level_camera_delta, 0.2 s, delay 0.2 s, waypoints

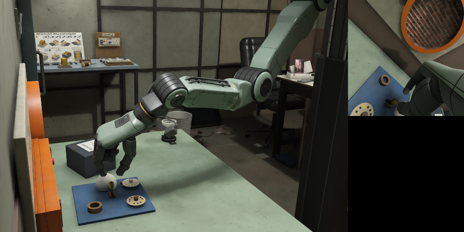R -154 403 821, -16 97 20, -96 -10 -28, 11, tips 19 35 149, 21 77 150, 8 52 89, -13 49 79. Base. Camera 490, 1 29 96, 100 -2 0

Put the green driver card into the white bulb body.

R498530500499500501501t500500500i499500501m500500500r500500500 B500500500
